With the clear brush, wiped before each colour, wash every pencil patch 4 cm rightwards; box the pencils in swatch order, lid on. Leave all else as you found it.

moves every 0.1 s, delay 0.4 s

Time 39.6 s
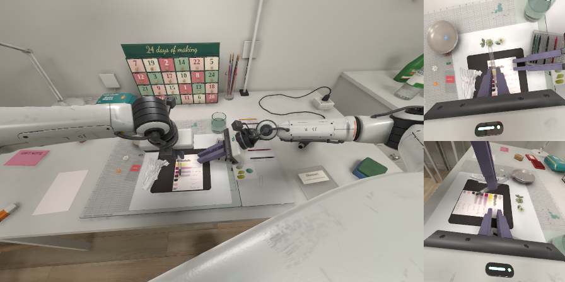C549 R487615329417556498497500600014e609553305 L472606325498594534600500506012e406528269 E478549

L481493497
L467497496
L467501497
L475504498
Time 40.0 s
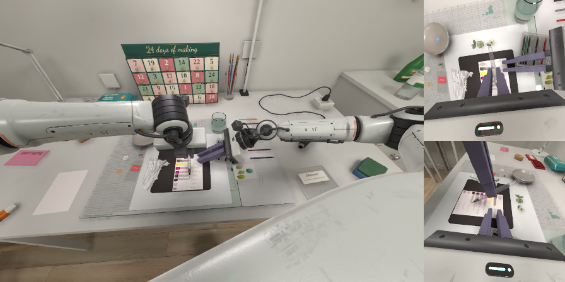C549 R487615329417556498497500600014e609553305 L479605325498594534600500506012e413528273 E478549

L488506499
L499507500
L508505501
L514502501
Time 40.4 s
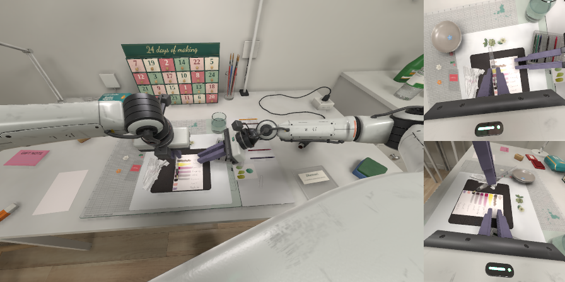C549 R487615329417556498497500600014e609553305 L467604324498594534600500506012e403527268 E478549

L519500501
L523499502
L524500502
L522500502
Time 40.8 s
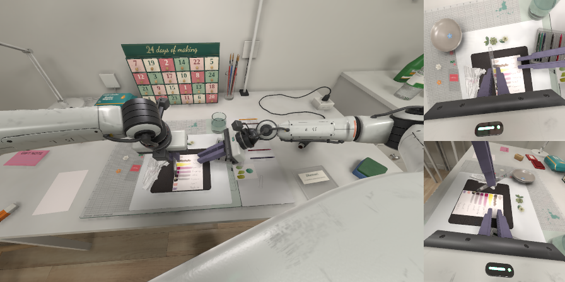C549 R487615329417556498497500600014e609553305 L467606324498594534600500506012e402528267 E478549

L512495501
L499490501
L482488503
L467487506
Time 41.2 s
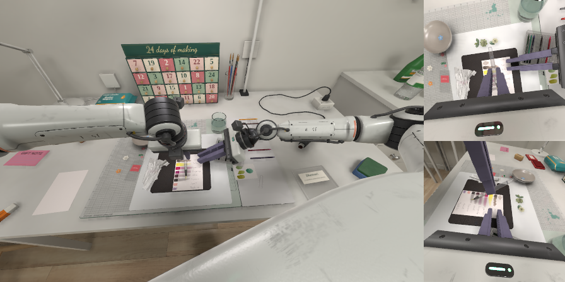C549 R487615329417556498497500600014e609553305 L477606324498594534600500506012e410528272 E478549

L456488508
L450490509
L447495510
L447500510
